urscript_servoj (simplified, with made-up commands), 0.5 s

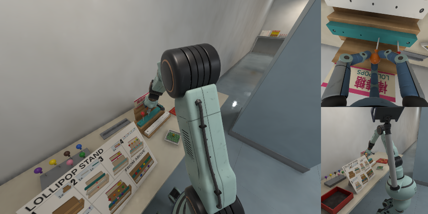R joints 29 16 106 29 26 -122, 502 -247 160, 45 -10 -89, 33 94 6, 20, tips 0 -18 145, 15 9 146, -17 9 146. Torso joints 232. Base. Camera 32 146 670, 52 -58 -63, -75 -67 0
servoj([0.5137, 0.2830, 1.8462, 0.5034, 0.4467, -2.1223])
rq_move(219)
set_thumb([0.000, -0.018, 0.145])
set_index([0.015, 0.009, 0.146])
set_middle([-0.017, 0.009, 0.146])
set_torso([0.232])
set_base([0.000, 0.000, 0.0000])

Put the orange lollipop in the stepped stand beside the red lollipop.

servoj([0.5128, 0.2973, 1.8421, 0.4969, 0.4454, -2.1189])
rq_move(245)
set_thumb([0.000, -0.009, 0.142])
set_index([0.002, 0.004, 0.139])
set_middle([-0.003, 0.003, 0.140])
